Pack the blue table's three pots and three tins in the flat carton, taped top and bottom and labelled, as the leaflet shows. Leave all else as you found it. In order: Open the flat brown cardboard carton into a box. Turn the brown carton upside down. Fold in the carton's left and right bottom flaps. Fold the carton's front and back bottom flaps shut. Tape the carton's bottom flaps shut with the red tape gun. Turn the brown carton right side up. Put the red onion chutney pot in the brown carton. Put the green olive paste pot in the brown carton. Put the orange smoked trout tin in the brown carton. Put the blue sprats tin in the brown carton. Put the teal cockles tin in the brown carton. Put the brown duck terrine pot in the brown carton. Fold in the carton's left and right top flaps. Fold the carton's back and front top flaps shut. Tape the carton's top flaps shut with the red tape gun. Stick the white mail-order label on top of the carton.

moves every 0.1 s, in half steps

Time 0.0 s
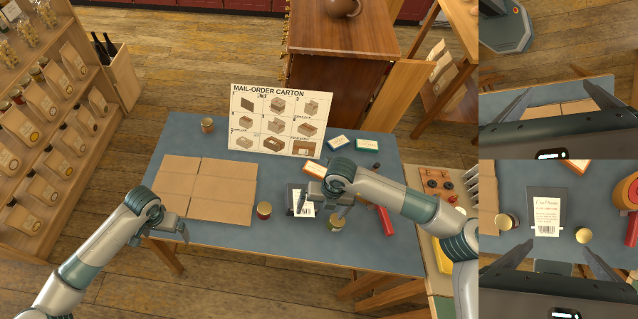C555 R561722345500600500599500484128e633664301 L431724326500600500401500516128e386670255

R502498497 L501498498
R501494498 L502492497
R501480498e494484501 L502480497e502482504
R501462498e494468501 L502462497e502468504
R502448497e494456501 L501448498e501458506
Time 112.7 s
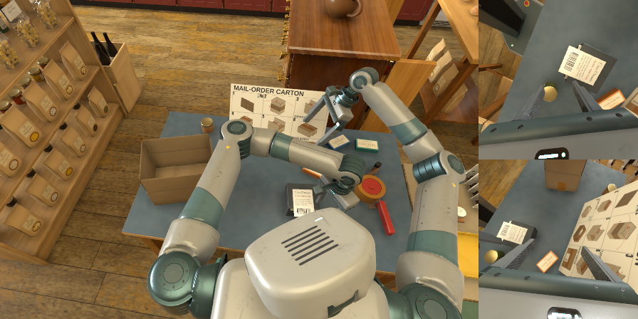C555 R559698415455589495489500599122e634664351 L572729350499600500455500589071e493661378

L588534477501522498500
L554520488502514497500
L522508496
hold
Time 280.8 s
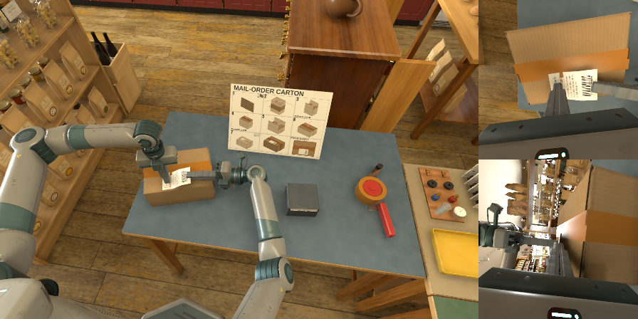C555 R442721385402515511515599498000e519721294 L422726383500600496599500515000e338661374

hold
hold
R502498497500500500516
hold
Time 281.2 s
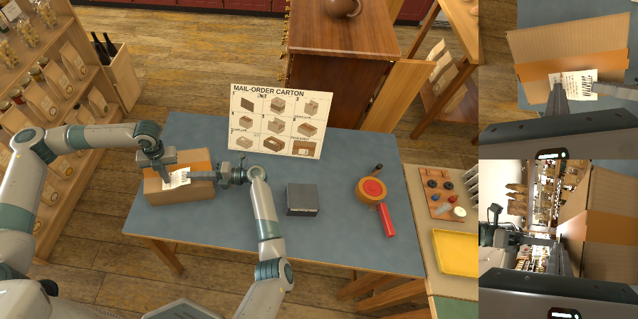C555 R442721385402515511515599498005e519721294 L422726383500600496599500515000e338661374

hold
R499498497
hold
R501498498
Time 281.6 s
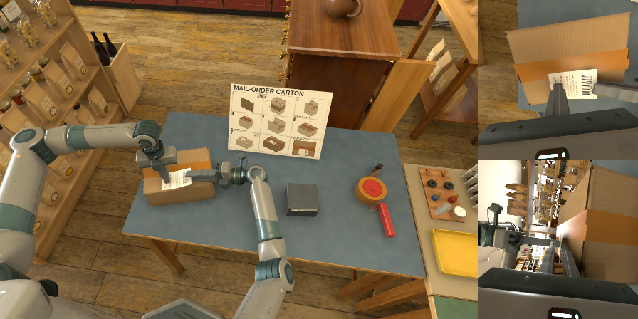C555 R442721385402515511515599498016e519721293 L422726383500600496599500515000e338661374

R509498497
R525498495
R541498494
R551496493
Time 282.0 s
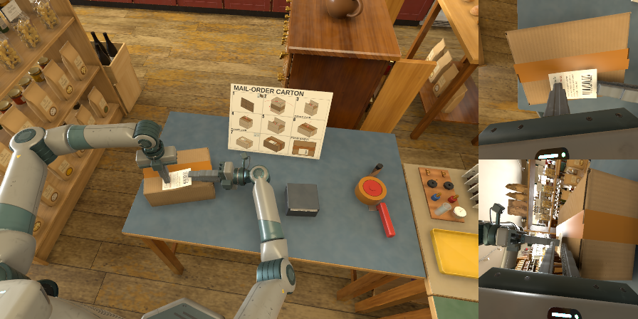C555 R446721385402515511515599498016e520721293 L422726383500600496599500515000e338661374

R561490493e534484496 L501502498
R571472492 L501496498e502494501
R582454490 L507488500e509486504
R586440488 L523480501e526484508
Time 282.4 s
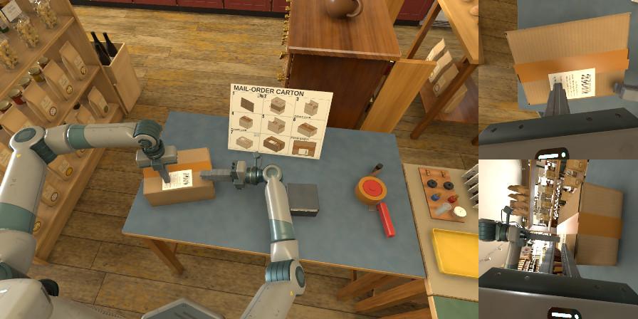C555 R458718384402515511515599498016e528717291 L423726383500600496599500515000e338660375

R581430487 L539476503
R566418489 L553486504
R547424491 L550504505
R528448495 L532518502
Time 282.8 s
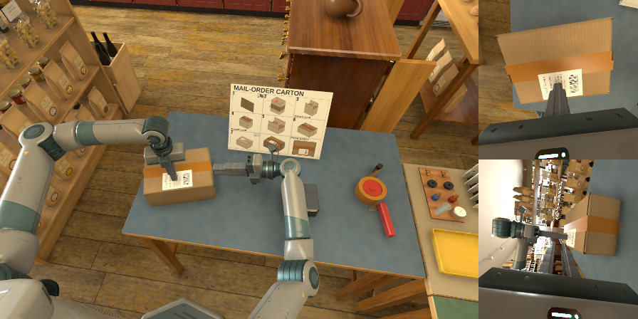C555 R471704382402516512516599498016e535711291 L431724384500600496599500515000e346658377

L513522499
R499492497 L501516498
R498496496 L498504499
L498490499
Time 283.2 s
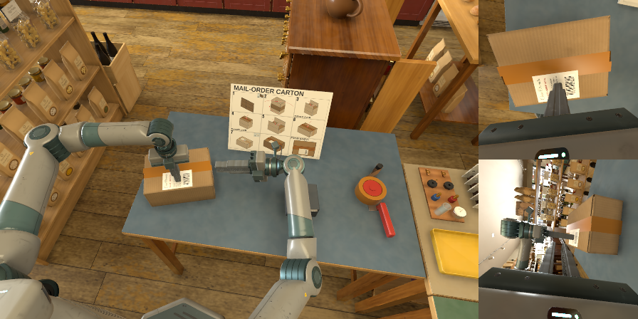C555 R472701382402516511515599498016e536709291 L433726384500600496599500515000e348660377

L510480500
L540474505
L559484506
L554502503
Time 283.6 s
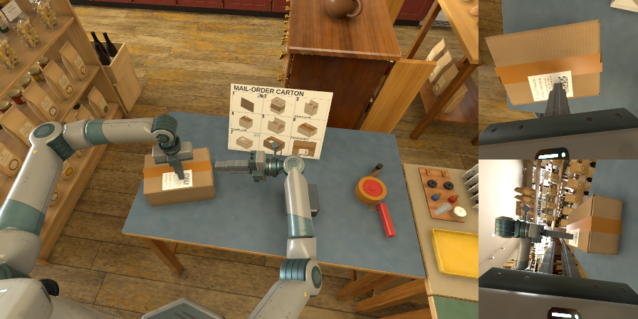C555 R472701382402515511515599498016e536709291 L438723385500600496599500515000e353659378

L530516501
L510522500
R497498498 L501518498
L499504497
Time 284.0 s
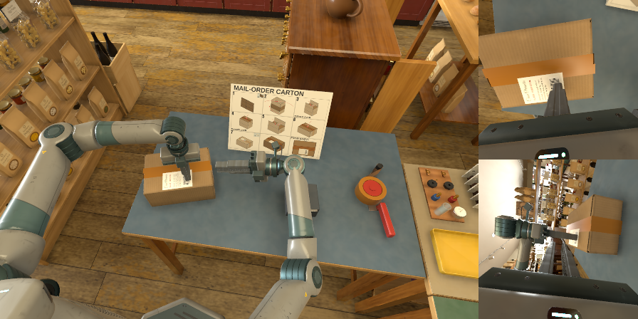C555 R472701382402515511515599498016e536709291 L442726385500600496599500515000e357660378

L499492497
L499478497
L500468500
L498474499
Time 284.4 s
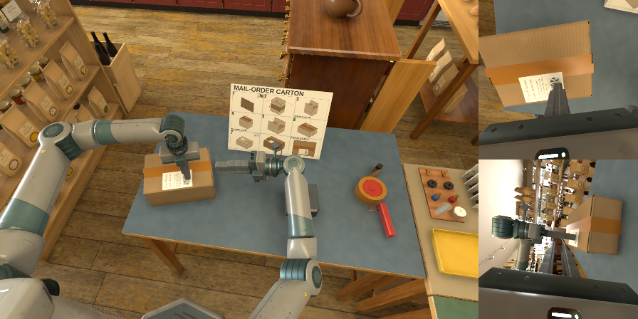C555 R472702382402515511515599498016e536709291 L442723386500600496599500515000e357659378

hold
L499496497
hold
hold
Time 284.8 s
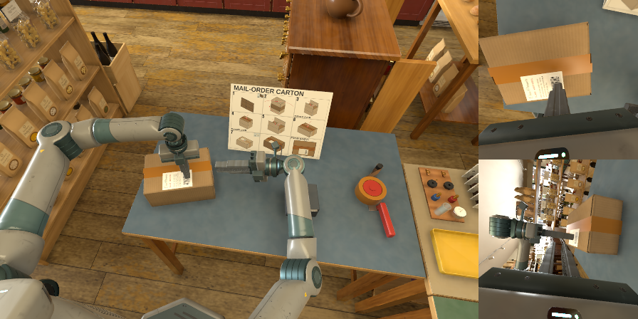C555 R472701382402515511515599498016e536709291 L442722386500600496599500515000e357658378

L499498497
hold
R501498496 L497498498
hold
hold
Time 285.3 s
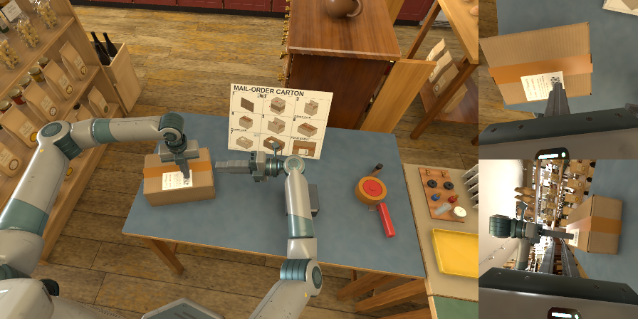C555 R472702382402515511515599498016e536709291 L442722386500600496599500515000e357658378

hold
R499486497500500500540 L486478495500500500540
R499476497500500500540 L471458493500500500540
R499470497500500500540 L446432490501500498540e450462495
R498472496500500500528 L424422487500500500540
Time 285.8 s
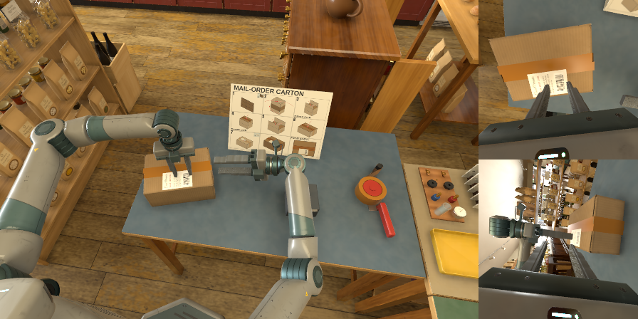C555 R472699382402515511515599498062e537708291 L437716385501600497599500515043e352655378

L401424482500500500537
L388434480
L381442480
L378444480
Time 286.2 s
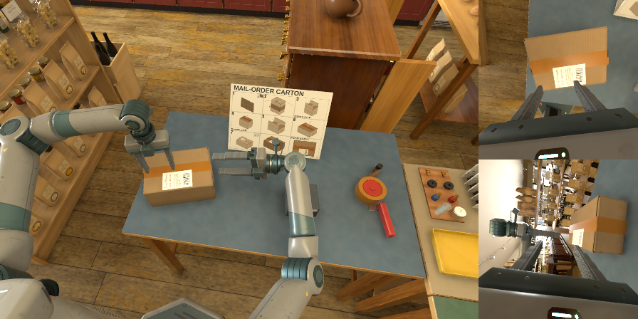C555 R472697382402515511515599498080e537708291 L418704382501600497599499515080e334649374

L373442477
L373442477e394476450
L388450480
L416460484
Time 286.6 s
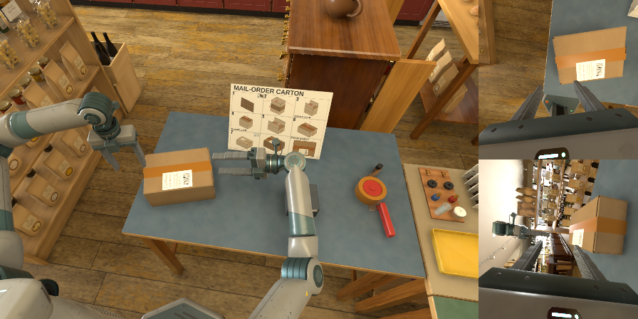C555 R472697382402515511515599498080e537708291 L396694379501600497599499515080e314645365

R501498498 L452476489
hold
hold
hold
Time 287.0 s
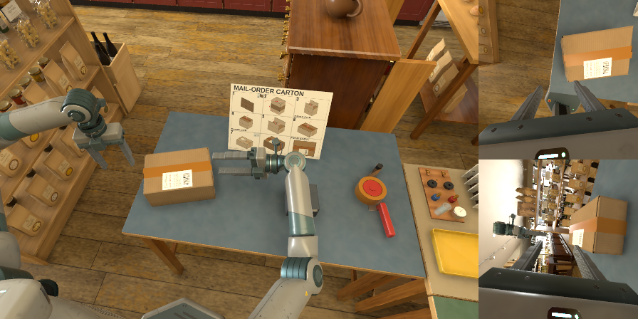C555 R472697382402515511515599498080e537708292 L390691378501600497599500515080e309644362

hold
L499498497
hold
hold
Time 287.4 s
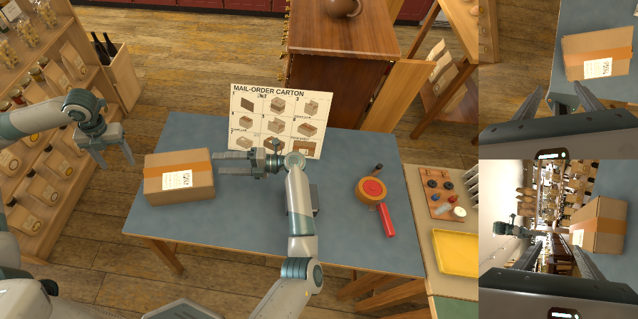C555 R472696382402515511515599498080e537708292 L390691378501600496599500515080e309644362

hold
hold
hold
hold
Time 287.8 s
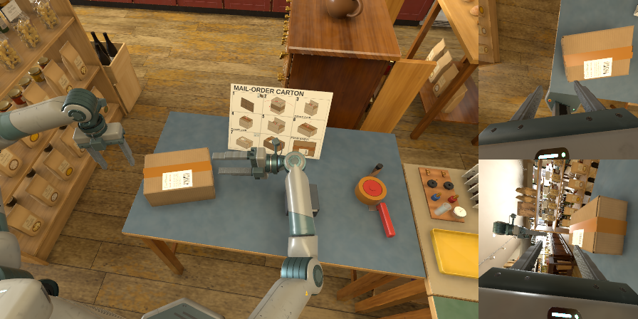C555 R472697382402515511515599498080e537708292 L390691378501600496599500515080e309644362

done
